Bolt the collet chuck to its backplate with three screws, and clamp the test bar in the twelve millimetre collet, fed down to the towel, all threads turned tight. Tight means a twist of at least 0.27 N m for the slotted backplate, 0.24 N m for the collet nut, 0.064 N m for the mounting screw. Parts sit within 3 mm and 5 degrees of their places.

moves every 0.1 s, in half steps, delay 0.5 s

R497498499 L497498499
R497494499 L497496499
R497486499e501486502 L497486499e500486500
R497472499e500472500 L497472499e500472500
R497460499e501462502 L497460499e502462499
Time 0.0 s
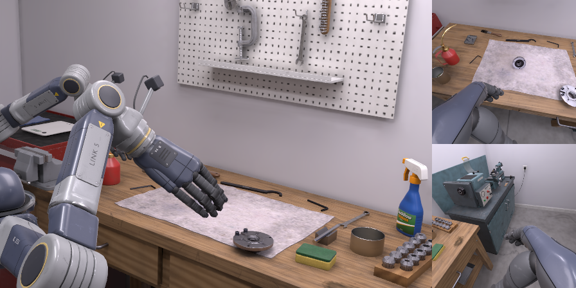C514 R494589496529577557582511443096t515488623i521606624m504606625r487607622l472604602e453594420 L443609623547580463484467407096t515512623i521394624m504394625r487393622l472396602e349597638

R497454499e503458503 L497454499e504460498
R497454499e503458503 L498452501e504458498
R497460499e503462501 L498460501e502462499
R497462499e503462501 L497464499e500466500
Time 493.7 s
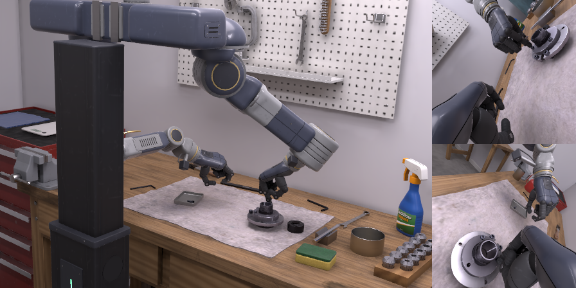C514 R549655659501600500419501559000t521544580i518545624m506544574r490540566l478539560e561592569 L510653691524591534404527496008t517470606i518436608m507457574r490460566l479461560e418619622

R494516496498590501500i498507502
R492516497498594501500
R493516499498600501500
R493516499496602502500i498507502
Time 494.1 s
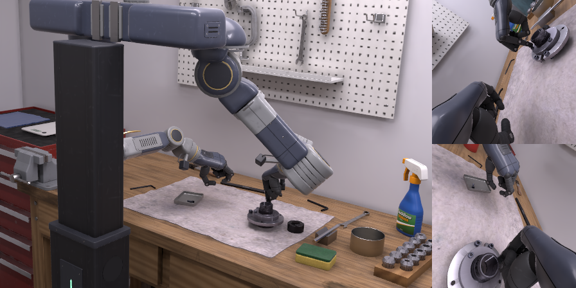C514 R549655659500600500479500598000t521544580i517546624m506544574r490540566l478539560e551600556 L510653692524591534404527496008t517470606i518436608m507457574r490460566l479461560e417618622

R492516497496600502500e483510559
R495518498498596501500i498508502e527494567
R496518500498598501500e537484586
R496518500498604501500e531476602
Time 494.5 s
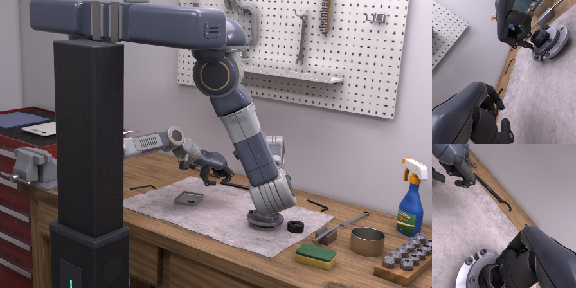C514 R548655658500600501539499592000t521544580i517547624m506544574r490540566l478539560e533612556 L510653691524591534404527496008t517470606i518436608m507457574r490460566l479461560e417619622

R496516502498610501500e516470608
R496514502498612501500e499468610
R494504500498584501500i498509503e493474578
R495490498498538501500i498510503
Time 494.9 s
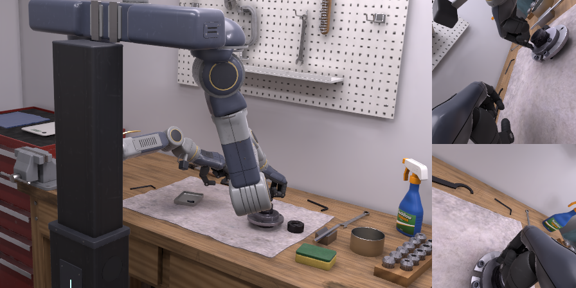C514 R547655658500600501591500541000t521544580i517547624m506544574r490540566l478539560e527615569 L509653691524591534404527496008t517470606i518436608m507457574r490460566l479461560e417619622

R500486496501480502500i498508502
R501490493503424501500i499506501
R498496490500396500500i501496499e503528402
R497498493500394500500i501495499e493526397
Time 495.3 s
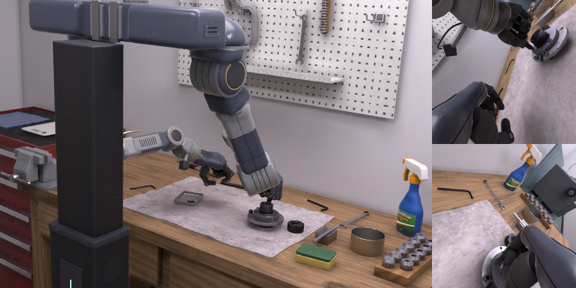C514 R547655659500600500593500462000t521544580i518545624m506544574r490540566l478539560e531609592 L510653691524591534404527496008t517470606i518436608m507457574r490460566l479461560e417619622

R498500496500396500500i501496499e474524398
R501500497502400499500e462520407
R502498499502402499500
R502498499502400499500e497498439
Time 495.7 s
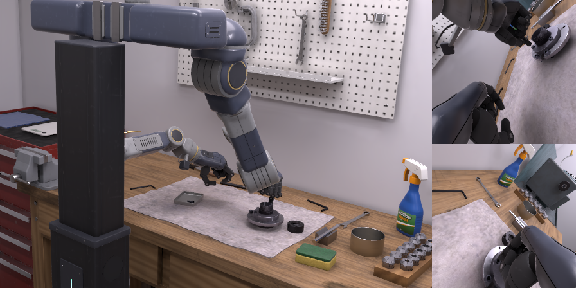C514 R547654659499600500596501472000t521544580i516554626m506544574r490540566l478539560e531610589 L510653692524591534404527496008t517470606i518436608m507457574r490460566l479461560e418619622

R504500498502398499500
R505500496500400500500
R505502496498404501500
R506502498499406503500
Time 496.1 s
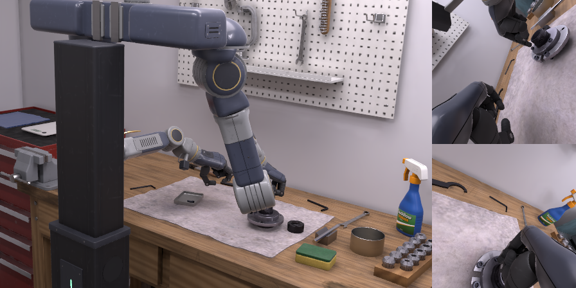C514 R547653658499600499587501549000t521544580i517549625m506544574r490540566l478539560e527615567 L510653691524591534404527496008t517470606i518436608m507457574r490460566l479461560e418619622

R504500500501408502500
R504498500501408502500
R503496503499404503500
R502494506501398502500
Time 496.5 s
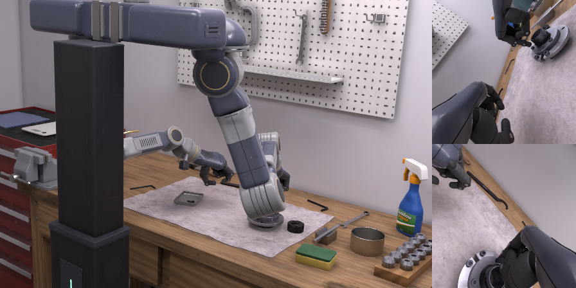C514 R548653658501600499528501596000t521544580i518548625m506544574r490540566l478539560e535611556 L510653692524591534404527496008t517470606i518436608m507457574r490460566l479461560e418619622

R499496509501392502500
R497496510501388502500
R496496510501386502500e504448637
R495496509500386500500e484448642
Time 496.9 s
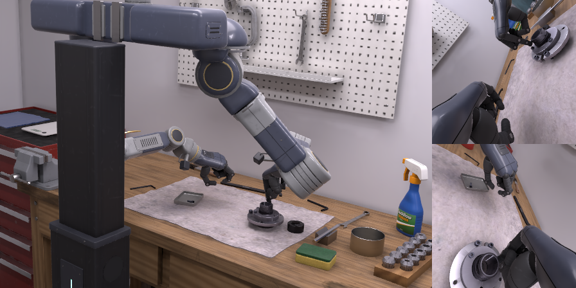C514 R549654658501600499459501591000t521544580i518548625m506544574r490540566l478539560e556597559 L510653692524591534404527496008t517470606i518436608m507457574r490460566l479461560e418619622

R494496507500416500500e475462603
R494496502500462500500
hold
hold
